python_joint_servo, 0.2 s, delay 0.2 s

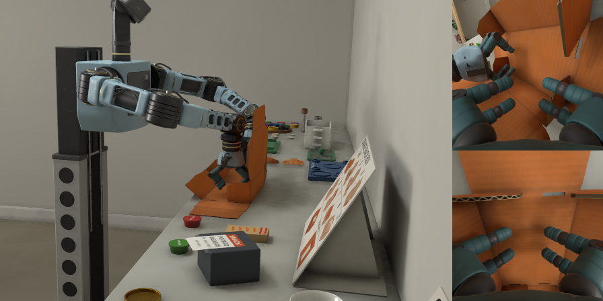R joints 81 26 -99 94 81 -77 -109, 459 -58 25, 0 1 -100, -100 3 0, 42, tips 19 -29 113, 19 30 114, -19 29 113, -19 -28 112. L joints 76 53 -94 99 122 -47 -65, 474 80 85, 0 -74 -67, 0 67 -74, 37, tips 19 26 111, 19 -26 111, -19 -26 111, -19 24 110. Torso joints 668. Base. Camera 856 -1765 502, -23 95 -19, 97 24 2
right.servo_j([1.418, 0.447, -1.721, 1.633, 1.417, -1.351, -1.905])
right.gripper.move(0.042)
right.move_thumb(0.019, -0.029, 0.113)
right.move_index(0.019, 0.030, 0.114)
right.move_middle(-0.019, 0.029, 0.113)
right.move_ring(-0.019, -0.028, 0.112)
left.servo_j([1.324, 0.931, -1.633, 1.728, 2.134, -0.816, -1.129])
left.gripper.move(0.037)
left.move_thumb(0.019, 0.026, 0.111)
left.move_index(0.019, -0.026, 0.111)
left.move_middle(-0.019, -0.026, 0.111)
left.move_ring(-0.019, 0.024, 0.110)
torso.move(0.668)
base.move(0.000, 0.000, 0.000)

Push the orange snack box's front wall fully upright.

right.servo_j([1.416, 0.720, -1.573, 1.895, 1.481, -1.215, -1.475])
right.gripper.move(0.032)
right.move_thumb(0.019, -0.027, 0.111)
right.move_index(0.019, 0.027, 0.111)
right.move_middle(-0.019, 0.027, 0.111)
right.move_ring(-0.019, -0.026, 0.111)
left.servo_j([1.310, 0.925, -1.630, 1.713, 2.145, -0.815, -1.149])
left.move_index(0.019, -0.027, 0.111)
left.move_ring(-0.019, 0.034, 0.114)
torso.move(0.670)
